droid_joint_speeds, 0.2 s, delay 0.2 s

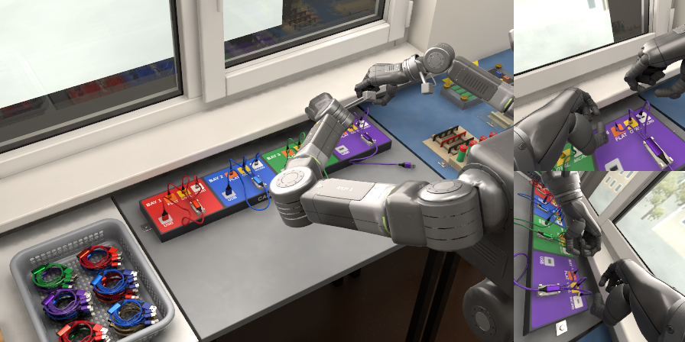R joints 53 26 -37 78 64 -55 -30, 642 -121 106, 27 16 -95, 59 75 30, 6, tips 18 32 107, 18 62 108, 6 43 74, -10 40 66, -22 39 59. L joints 68 22 -76 78 29 -38 73, 650 -10 84, 21 -44 -87, -96 7 -27, 5, tips 18 -33 107, 18 -62 108, 6 -43 74, -10 -40 67, -22 -39 59. Torso joints 243. Base. Camera -462 888 1160, 64 -38 -67, -51 -86 0

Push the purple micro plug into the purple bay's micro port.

[-0.16, -0.04, 0.24, 0.06, -0.33, -0.09, 1.24, 0.94, 0.000, 0.000, 0.000, 0.000, 0.000, 0.000, 0.000, 0.000, 0.000, 0.000, 0.000, 0.000, 0.000, 0.000, 0.000, 0.00, 0.00, 0.00, 0.00, 0.00, 0.00, 0.00, 0.95, 0.000, 0.000, 0.000, 0.000, 0.000, 0.000, 0.000, 0.000, 0.000, 0.000, 0.000, 0.000, 0.000, 0.000, 0.000, 0.000, 0.000, 0.000, 0.00]
